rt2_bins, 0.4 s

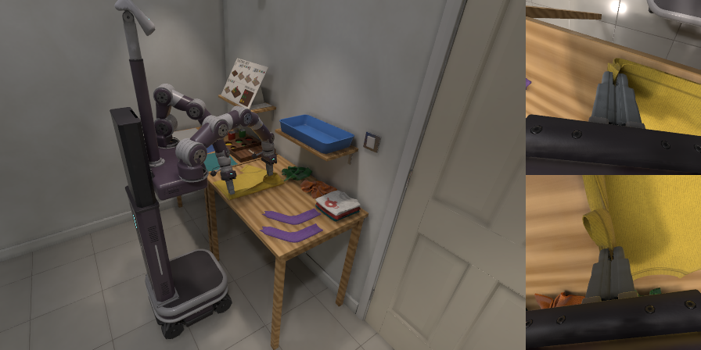R 564 -57 90, 5 -9 -99, -1 100 -9, 4. L 306 -59 43, 0 -42 -91, -2 91 -42, 5. Base. Camera -292 -1295 951, 47 72 -50, 84 -54 2

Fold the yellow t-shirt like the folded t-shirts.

0 128 161 122 122 125 128 239 128 139 127 97 129 128 237 128 128 128
